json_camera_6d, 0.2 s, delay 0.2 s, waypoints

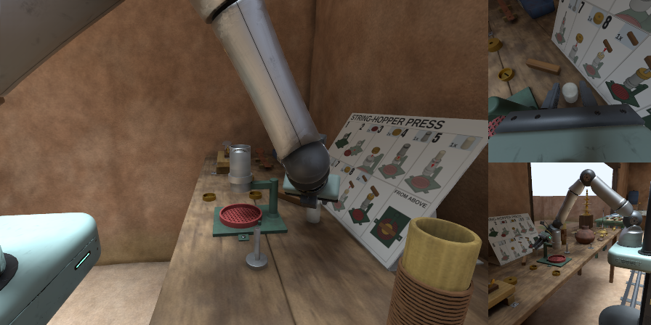R 177 90 562, 33 42 84, 91 10 -41, 38. Base. Camera 1052, -1 -97 -25
{"arm": {"position": [0.177, 0.090, 0.562], "rotation": [0.254, -0.903, 0.347, 0.908, 0.098, -0.408], "gripper": 0.038}, "base": [0.000, 0.000, 0.000]}

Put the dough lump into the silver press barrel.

{"arm": {"position": [0.177, 0.090, 0.562], "rotation": [0.255, -0.903, 0.347, 0.907, 0.099, -0.409], "gripper": 0.035}, "base": [0.000, 0.000, 0.000]}
